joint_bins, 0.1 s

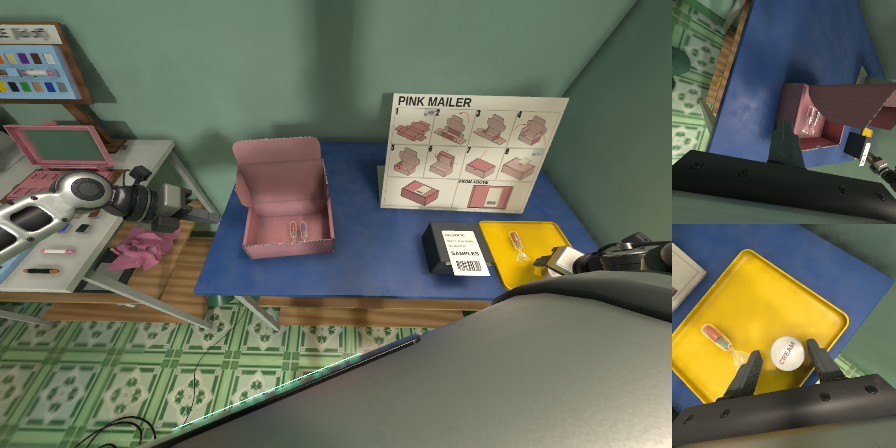R joints 45 110 -115 113 3 -30 134, 139 -592 808, 24 -42 -87, -86 -50 0, 62. L joints 61 49 -77 89 101 -52 18, 498 147 890, 15 -60 -78, -20 -79 57, 0. Torso joints 451. Base. Head -19 55. Camera 108 -24 1313, 54 -19 -82, -33 -95 0

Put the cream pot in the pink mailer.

128 127 127 127 128 128 129 144 128 128 128 128 128 128 128 0 128 128 128 128 128 128
